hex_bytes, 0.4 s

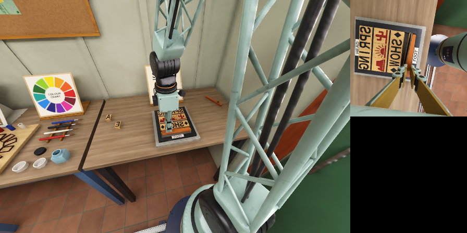R -37 485 431, 0 100 0, 22 0 -98, 11. Base. Head -29 43. Camera 584, 0 68 73, 100 0 0

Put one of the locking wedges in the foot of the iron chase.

7FB8028307FB8077F7FFF800800800800800
